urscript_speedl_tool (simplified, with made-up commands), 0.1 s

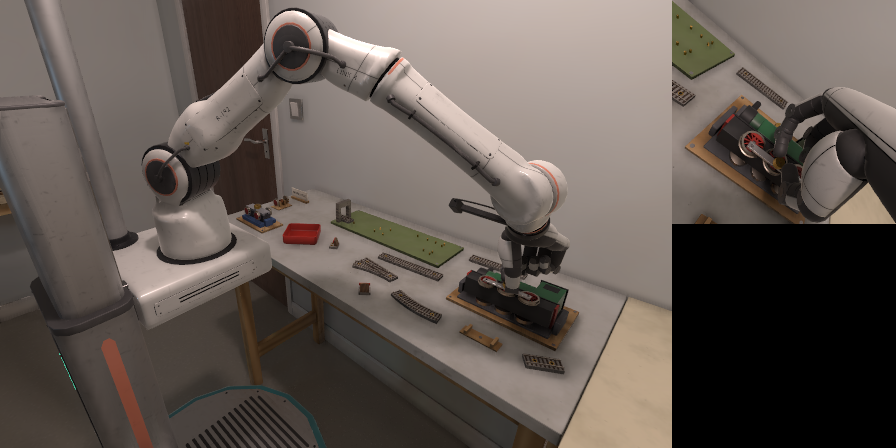R 363 441 631, 1 100 1, 65 -2 76, 0, tips 14 55 155, 36 77 158, 9 63 99, -14 59 89, -31 57 80. Camera 1376, -1 42 91, 100 2 0

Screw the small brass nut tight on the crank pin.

speedl(in_tool([0.000, 0.000, 0.000, 0.00, 0.00, 0.00]), a=5)
rq_move(255)
set_thumb([0.013, -0.001, -0.004])
set_index([0.000, 0.000, 0.000])
set_middle([0.000, 0.000, 0.000])
set_ring([0.000, 0.000, 0.000])
set_little([0.000, 0.000, 0.000])
